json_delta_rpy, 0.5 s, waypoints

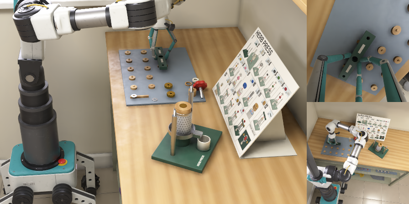R 532 27 27, 0 0 -100, -100 -1 0, 22, tips 0 -30 199, 4 9 197, -7 9 196. Base. Camera 272 -1814 1025, 11 83 -55, 99 -12 2

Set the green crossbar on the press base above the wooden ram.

{"arm": {"position": {"x": 0.6, "y": -13.4, "z": 41.7}, "rotation": {"roll": 0.0, "pitch": -0.1, "yaw": -1.0}, "grip": 0.04, "thumb": {"thumb_x": 0.0, "thumb_y": 23.8, "thumb_z": -6.4}, "index": {"index_x": -5.8, "index_y": -23.3, "index_z": -6.4}, "middle": {"middle_x": 3.8, "middle_y": -16.9, "middle_z": -3.6}}, "base": {"forward": 0.0, "left": 0.1, "turn_left": 0.0}}
